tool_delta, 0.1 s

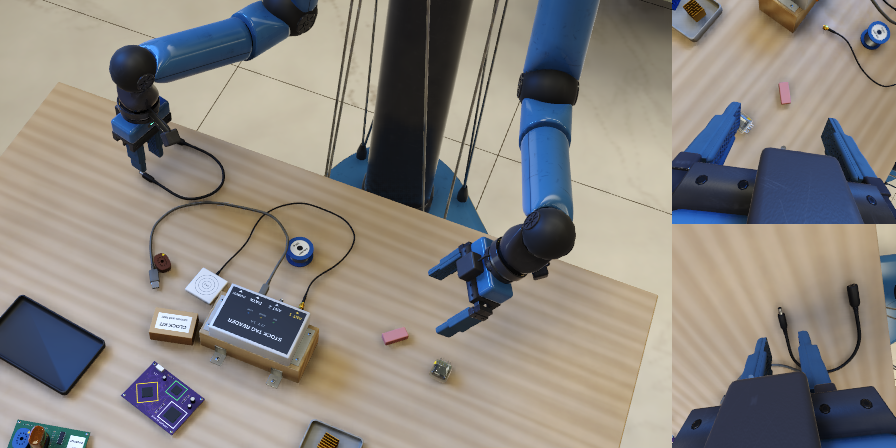R -260 1423 1121, 0 100 0, 60 0 80, 33. L 243 1370 809, -57 82 -4, -6 1 100, 94. Base. Camera 1495, 4 82 57, 100 -5 0

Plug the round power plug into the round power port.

R498500515500500498494 B500500500
